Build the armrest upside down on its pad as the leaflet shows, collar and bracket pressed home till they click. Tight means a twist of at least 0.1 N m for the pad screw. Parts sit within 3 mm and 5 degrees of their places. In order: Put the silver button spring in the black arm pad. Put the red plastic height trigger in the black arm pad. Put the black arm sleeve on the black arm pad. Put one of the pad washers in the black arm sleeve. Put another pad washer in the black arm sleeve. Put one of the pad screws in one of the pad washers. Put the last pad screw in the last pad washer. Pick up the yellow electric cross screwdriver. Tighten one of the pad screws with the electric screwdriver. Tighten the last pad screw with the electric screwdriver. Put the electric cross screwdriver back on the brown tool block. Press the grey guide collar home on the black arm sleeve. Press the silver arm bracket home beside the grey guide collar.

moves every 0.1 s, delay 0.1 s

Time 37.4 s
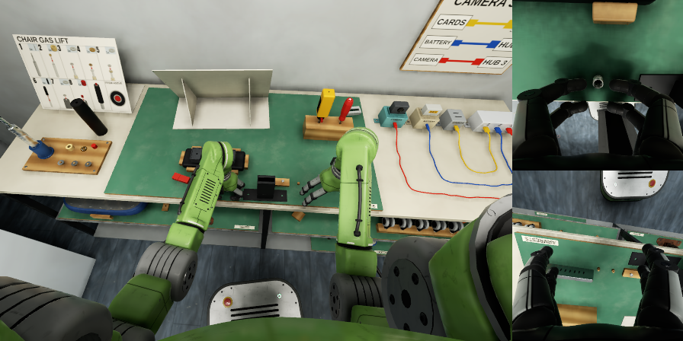C560 R557670321500600500400500490126t518426647i518574647m482574647r482426647e549629247 L475701337500600500600500493028t518522631i518478631m482478631r482522631e457631262

hold
Li500505500m500505500r500495500
Lt500497500i500505500m500505500r500495500
Lt500498500i500505500m500505500r500495500
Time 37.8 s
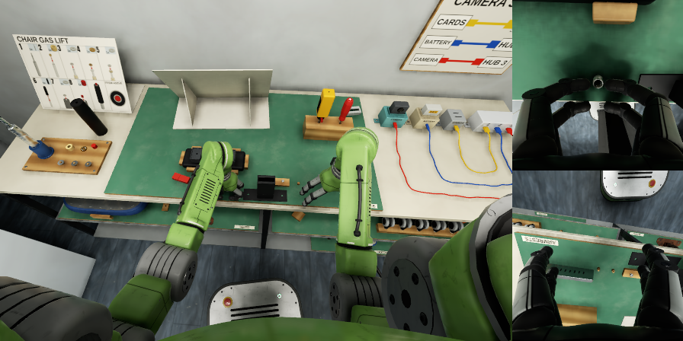C560 R557670321500600500400500490126t518426647i518574647m482574647r482426647e549629247 L475701337500600500600500492016t518516631i518484631m482484631r482516631e457631262

Lt500498500i500505500m500505500r500495500
Lt500497500i500505500m500505500r500495500
Lt500496500i500502500m500505500r500495500
Lt500501500i500499500m500505500r500495500
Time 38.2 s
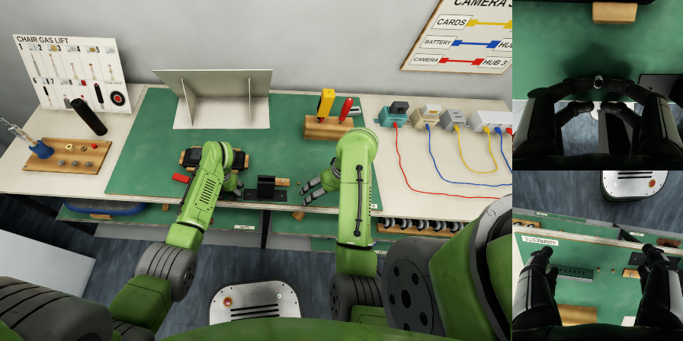C560 R557670321500600500400500490126t518426647i518574647m482574647r482426647e549629247 L475701337500600500600500492010t518514631i518487631m482489631r482511631e457631262

Lt500502499i500500499m500505500r500495500
Lm500505500r500495500
Lt500497499i500504499m500502499r500498499
Lt500494498i500507497m500504497r500496497
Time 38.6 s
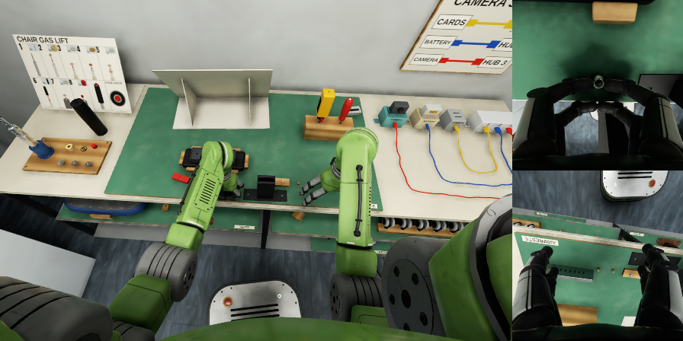C560 R557670321500600500400500491126t518426647i518574647m482574647r482426647e549629247 L475701337500600500600500492013t518516631i518487631m482493631r482507631e457631262

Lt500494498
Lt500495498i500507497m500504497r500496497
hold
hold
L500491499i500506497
